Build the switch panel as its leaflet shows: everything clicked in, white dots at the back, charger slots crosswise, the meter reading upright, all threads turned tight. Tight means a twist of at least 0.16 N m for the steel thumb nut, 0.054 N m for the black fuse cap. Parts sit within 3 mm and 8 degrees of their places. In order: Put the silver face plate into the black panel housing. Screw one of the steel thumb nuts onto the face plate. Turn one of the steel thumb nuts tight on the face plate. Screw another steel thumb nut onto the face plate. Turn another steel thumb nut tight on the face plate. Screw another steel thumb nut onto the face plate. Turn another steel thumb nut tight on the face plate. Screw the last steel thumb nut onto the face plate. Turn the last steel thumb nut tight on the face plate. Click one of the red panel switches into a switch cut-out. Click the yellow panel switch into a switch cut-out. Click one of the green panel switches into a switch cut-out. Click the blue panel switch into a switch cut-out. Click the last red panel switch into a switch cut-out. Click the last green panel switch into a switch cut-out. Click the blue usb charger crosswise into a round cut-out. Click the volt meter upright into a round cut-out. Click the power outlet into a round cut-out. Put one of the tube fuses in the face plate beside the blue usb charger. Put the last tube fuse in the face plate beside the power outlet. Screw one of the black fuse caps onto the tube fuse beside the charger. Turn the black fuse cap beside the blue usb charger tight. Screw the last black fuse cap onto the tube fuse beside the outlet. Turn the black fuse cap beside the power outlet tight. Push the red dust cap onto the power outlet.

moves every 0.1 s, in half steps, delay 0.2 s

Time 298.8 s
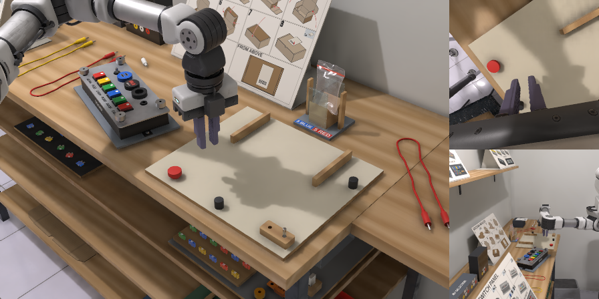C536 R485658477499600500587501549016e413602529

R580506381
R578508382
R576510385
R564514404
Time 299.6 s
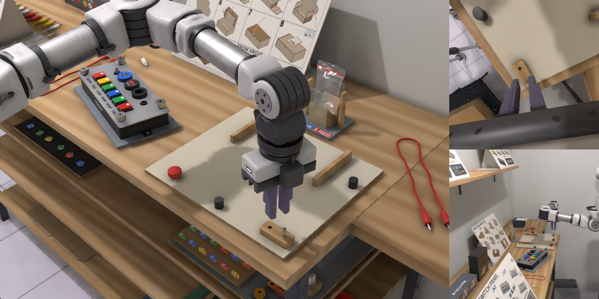C536 R514662433499600500587501549016e457602501

hold
R501500501
R501502501
R504514498
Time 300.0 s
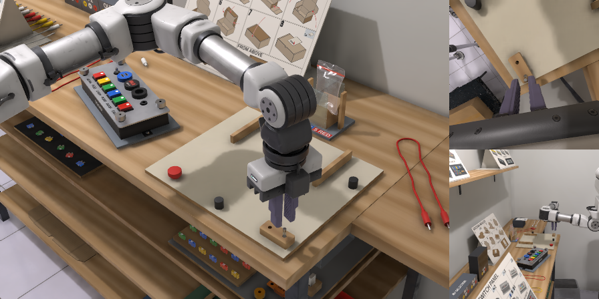C536 R515663431500600500587500549016e458603500

R504526496e506522497
R503530497
R501524499
R500514500
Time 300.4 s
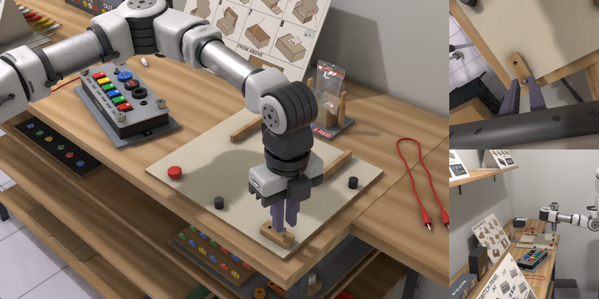C536 R516667431500600500587500549016e458604500

hold
hold
hold
R500500500500500500491
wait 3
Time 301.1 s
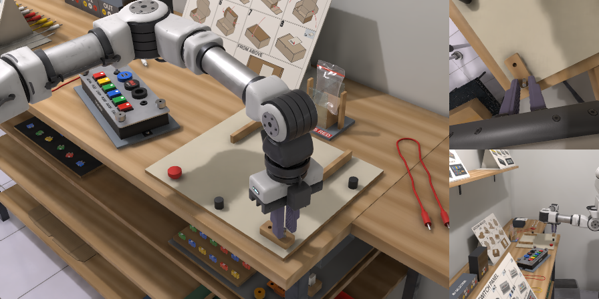C536 R516669431500600500587500549016e459607500

hold
hold
R500490500
R500474500500500500497
R499454504
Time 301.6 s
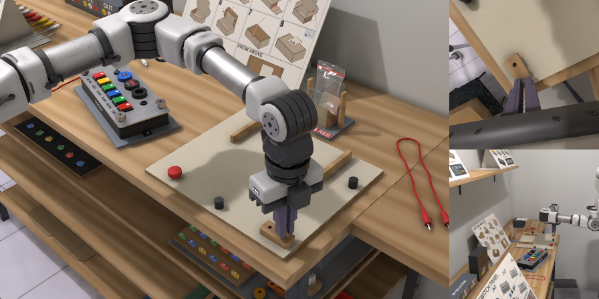C536 R516669431500600500587500549006e459607499

R493440510
R477436534500500500507
R453444566
R433460596
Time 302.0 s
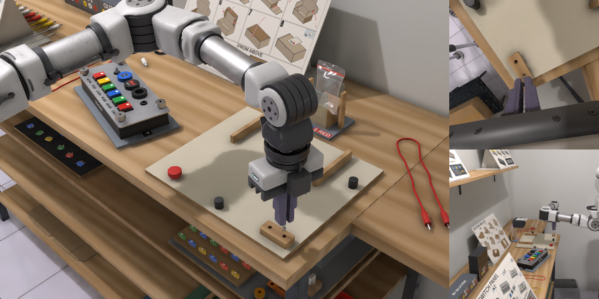C536 R516661432500600500587500549005e458602500

R421476612
R416488618
R414494620e376508576
R415496623
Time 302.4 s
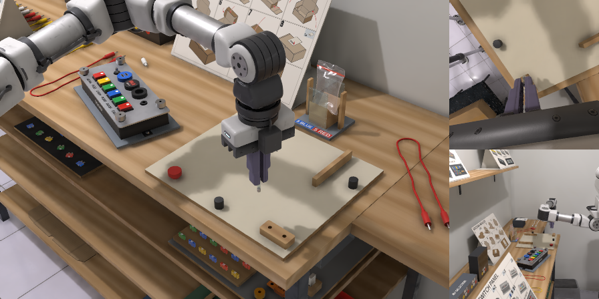C536 R504652448501600500587499549005e443598514

R415498623500500503500
R416496621
R415496620
R415496620
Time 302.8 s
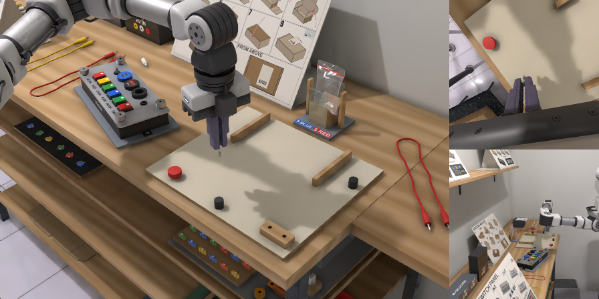C536 R487651473501600500587499549006e416599528

R416496621
R416496621e368522501
R416498621499500501500
R417500620
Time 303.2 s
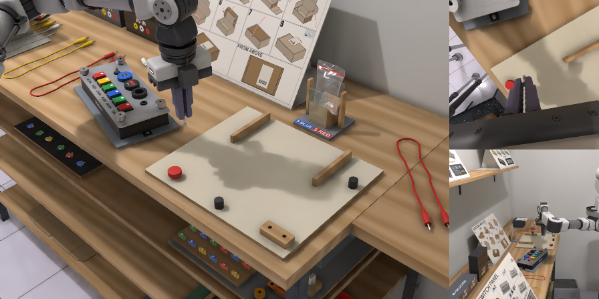C536 R470650497501600500587499549006e388601533

R419502618e396482475
R431510599e417478475
R451518569e441490481
R475520536
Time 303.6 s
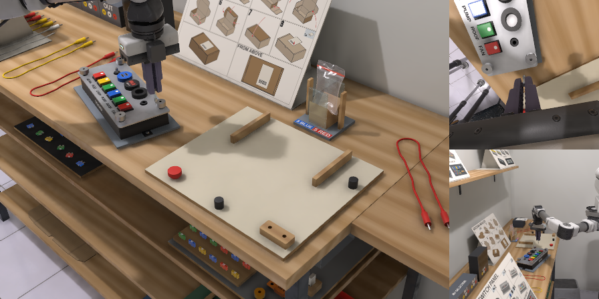C536 R453650521500600499587500549006e365604530

R491512516
hold
hold
hold
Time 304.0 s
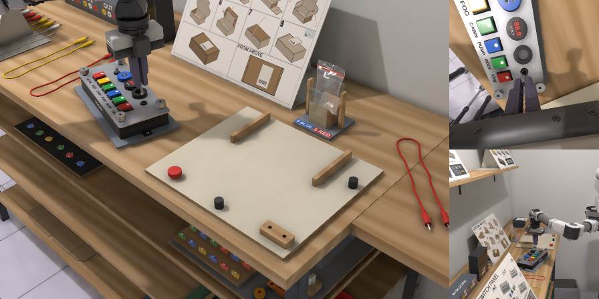C536 R446653530500600500587500549006e357603527

hold
R501510499
R501520499
R501524499
R501520501
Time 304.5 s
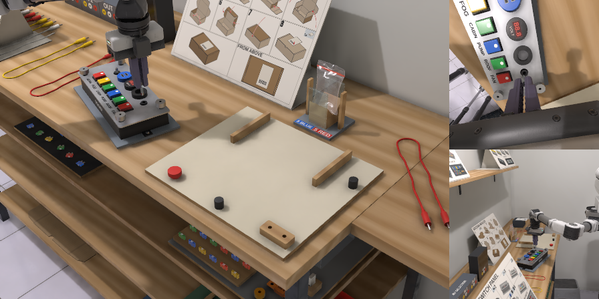C536 R446654530500600500587500549006e357603527

R501516501
R500514500
hold
R500504500
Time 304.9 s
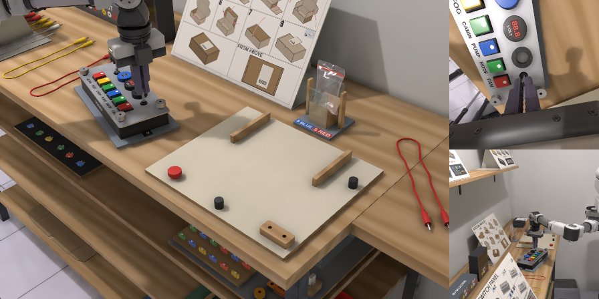C536 R447658530500600500587500549006e357605527

hold
hold
R500508500
R500518500
R500524500
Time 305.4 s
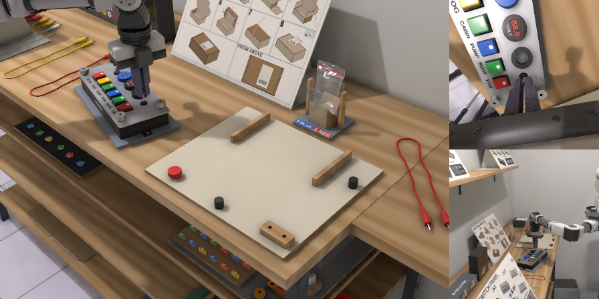C536 R447659530500600500587500549006e357606527

R500522500
R500512500
hold
hold
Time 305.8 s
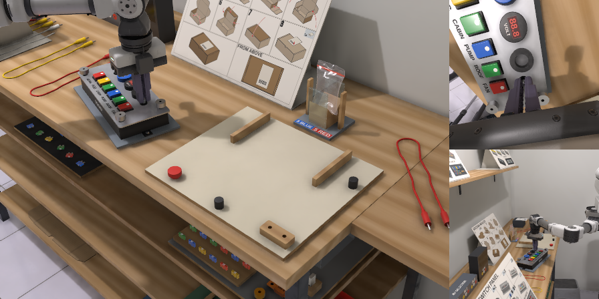C536 R447663530500600500587500549006e357608528

R500500500500500500524
hold
hold
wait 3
R500498500
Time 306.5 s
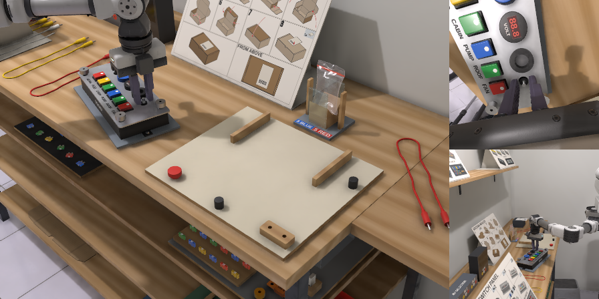C536 R447664530500600500587500549025e357608528

R501482496
R508464486500496500500
R526460454500470500500
R545470419501440501500
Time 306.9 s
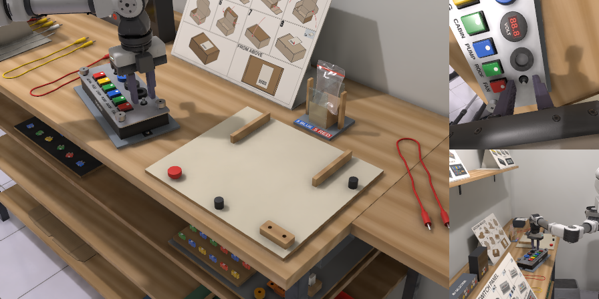C536 R447661530500600500587500549030e357607528

R559484394501418501500
R563494387503406500500
R563502384501398499500e593480514
R563506384501396499500
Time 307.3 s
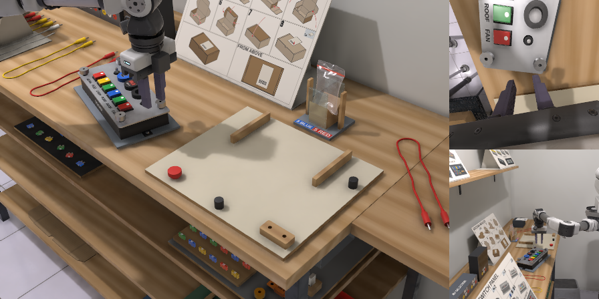C536 R456656513499600500559500581030e366601530

R563508384501396499500
R562508388501394499500
R563510384501394499500
R566510381500392497500
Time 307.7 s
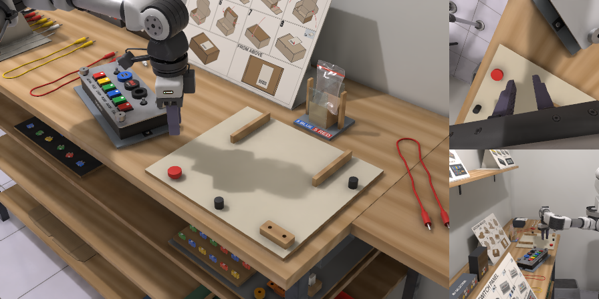C536 R469657490500600501492499600030e387596532

R567512380500394497500
R564516383500400497500
R553520404500422500500
R535522435500448500500e575508468
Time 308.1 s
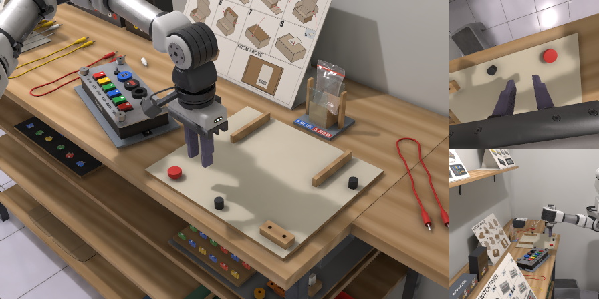C536 R482660466500600500427500569030e413590527

R518516468500474500500e538512486
R507508487499490499500e513506495
hold
R500500500
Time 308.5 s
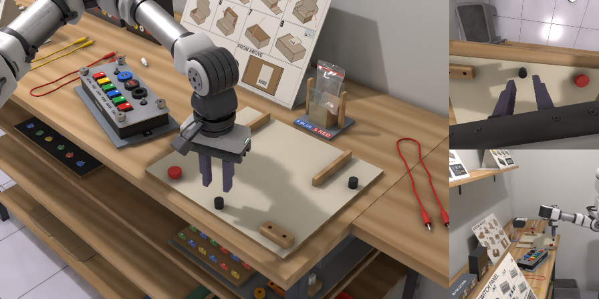C536 R488663454499600500409499542030e429590520

hold
R501508501
R500528500
R500544497
R499548499
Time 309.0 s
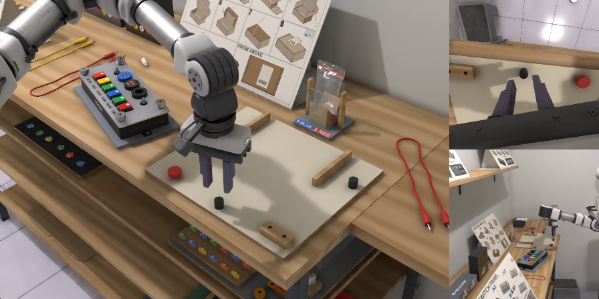C536 R488664454500600500409500542030e430590520

R500536500501500499500
R500520500
hold
hold
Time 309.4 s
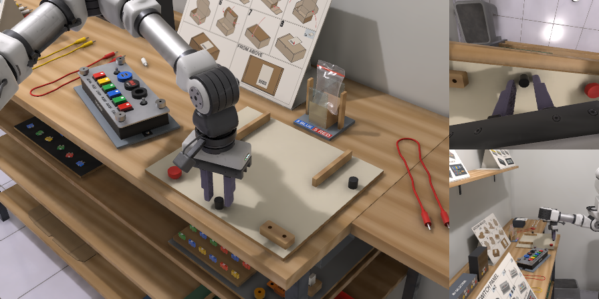C536 R488672454500600500409500542030e431594520

hold
R500498500500500500471
hold
R500500500
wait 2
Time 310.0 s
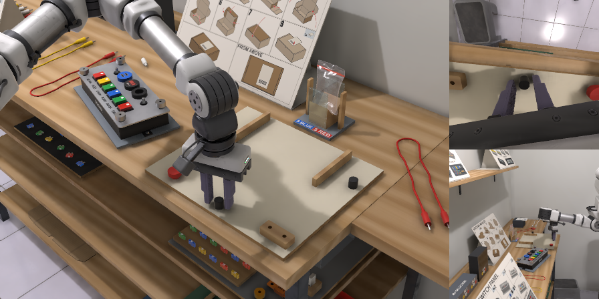C536 R488673454500600500409500542026e431594520

hold
R500492500
R500466500
R497440506500496500500
R485430525500488500500
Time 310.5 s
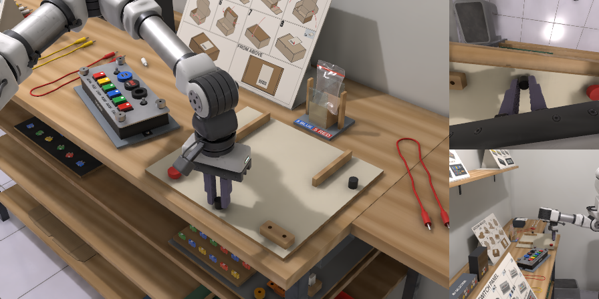C536 R488673454500600500409500542017e431594520

R470434554499474501500
R451450588499456501500e395474534
R437464613500442500500e370480535
R430478626501434501500
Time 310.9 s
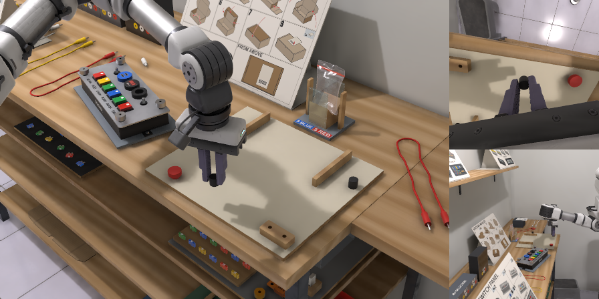C536 R486660459500600500406500534017e424587522

R429486628501430501500
R429492628501428501500
R428492629500426500500
R429490630500424500500e378494488
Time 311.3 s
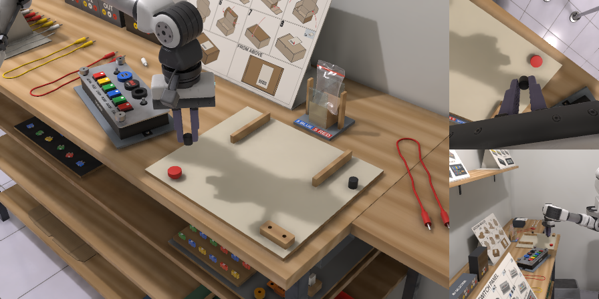C536 R472655483500600500400500491017e396583528

R430490629500424500500e392496482
R430490629501424501500e407494477
R429490628501424501500
R428490629501424501500
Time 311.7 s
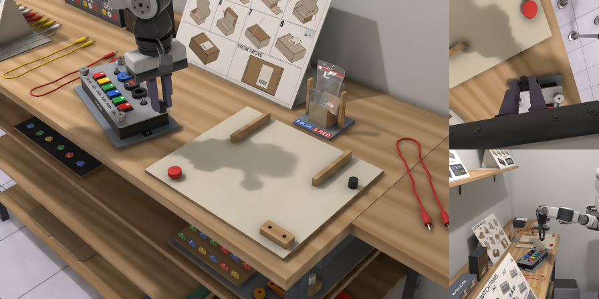C536 R458653509501600499419500442017e371581526

R428492629501426501500
R429492628501428501500
R430492626501432501500e467502486
R432494625503436500500
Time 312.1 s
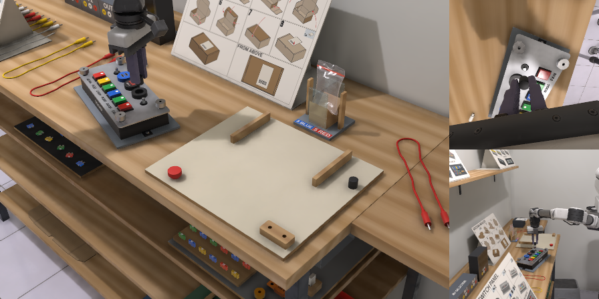C536 R444651535500600500460500409017e356580521

R438502614503444500500
R454512585503460500500
R471518552501476501500
R490514523500490500500
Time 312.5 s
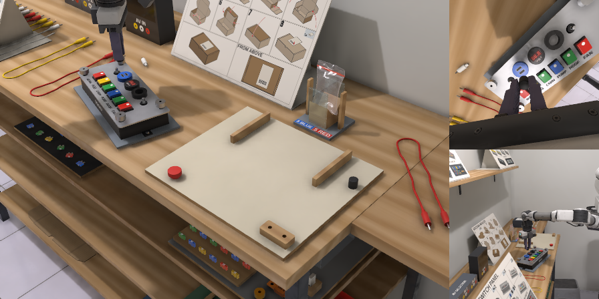C536 R430650559500600500503500400017e351580519

hold
hold
hold
R500500500
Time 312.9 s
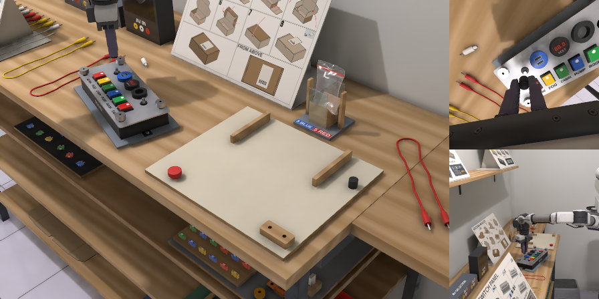C536 R426653566500600500515500401017e351582519

hold
R500504500500498500500
R501518499500490500500
R503530497500482500500
R501534499500478500500
R500530500501482501500
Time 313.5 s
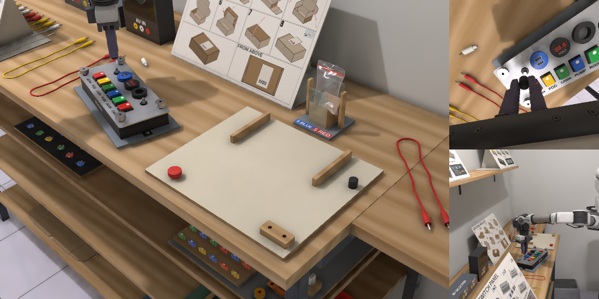C536 R426654566500600500517500401017e351582519

R500522500501490501500
R500516497
R501514499
R500512500500514500500
